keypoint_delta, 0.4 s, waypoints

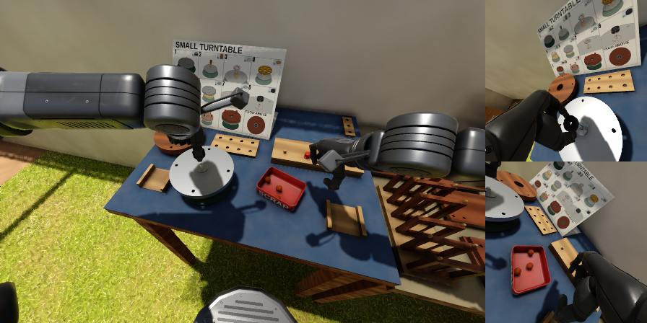R 187 363 269, 0 100 1, -20 -1 98, 29, tips 16 17 107, 16 77 107, 6 44 74, -10 40 66, -22 39 60. L -120 321 314, -1 100 0, 39 0 -92, 15, tips 15 -25 125, 15 -65 125, 7 -45 63, -10 -42 56, -22 -42 51. Base. Head 6 40. Camera 466, -1 76 65, 100 2 0

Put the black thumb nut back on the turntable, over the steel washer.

R500500500501500496499500504t500499500i500500500m500500500r500500500l500500500 L498517501495501514507501486t502480495i503518494m500500500r500500500l501501501
